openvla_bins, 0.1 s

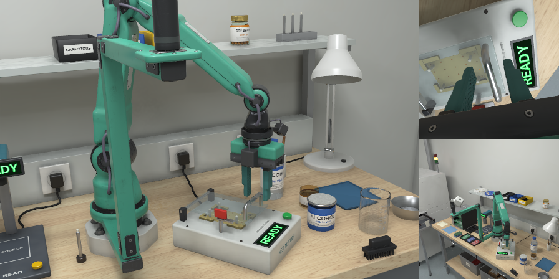R 108 121 1040, 3 95 30, 83 14 -54, 38. Camera 560, -4 -95 -30

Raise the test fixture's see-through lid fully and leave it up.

128 130 128 128 128 128 88
